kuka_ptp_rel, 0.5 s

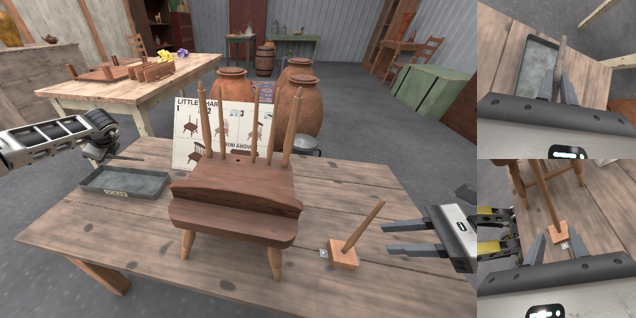R joints -12 48 24 111 -80 89 -63, 352 -306 740, 23 73 -64, 96 -30 0, 42. L joints 80 54 -89 67 -133 74 -66, 578 526 739, 29 57 -77, 95 -7 30, 14. Torso joints 226. Base. Head 5 38. Camera 126 8 1112, 79 7 -62, 9 -100 0

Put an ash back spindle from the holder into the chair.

R: PTP_REL {A1 1.94, A2 -3.09, A3 -8.50, A4 1.12, A5 -5.82, A6 -5.43, A7 0.73}
L: GRIP(0.0)
